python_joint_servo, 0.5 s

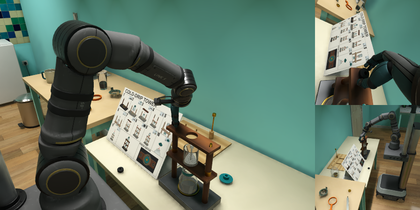R joints 21 10 18 113 41 41 -80, 477 62 294, 0 0 -100, 66 75 -1, 36, tips 13 15 105, 18 64 106, 4 63 105. Torso joints 570. Base. Camera -42 -431 708, 59 68 -44, 75 -66 -1
arm.servo_j([0.362, 0.182, 0.312, 1.971, 0.708, 0.707, -1.391])
arm.gripper.move(0.036)
arm.move_thumb(0.013, 0.015, 0.105)
arm.move_index(0.018, 0.064, 0.106)
arm.move_middle(0.004, 0.063, 0.105)
torso.move(0.570)
base.move(0.000, 0.000, 0.000)

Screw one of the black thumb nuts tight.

arm.servo_j([0.319, 0.658, 0.405, 1.318, 0.319, 1.529, -2.120])
arm.move_middle(0.004, 0.064, 0.105)
